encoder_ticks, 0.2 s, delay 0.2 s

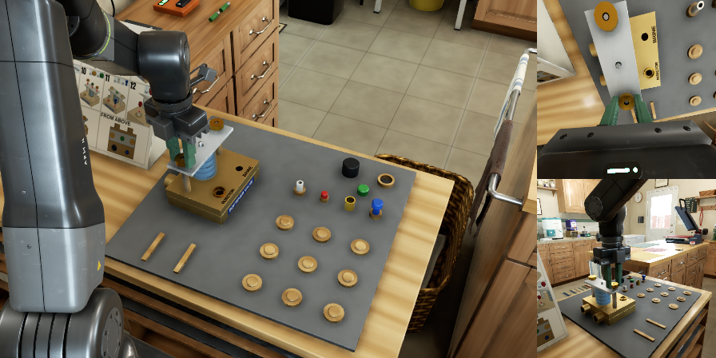R joints -25 34 97 0 49 -147, 489 124 975, 0 0 -100, -14 -99 0, 27. Torso joints 508. Base. Camera -120 -365 1677, 63 32 -71, 44 -90 -1
1769,2438,3147,2047,2606,371,27,508,0,0,2048

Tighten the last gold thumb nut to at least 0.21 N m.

1769,2439,3147,2048,2606,858,19,508,0,0,2048
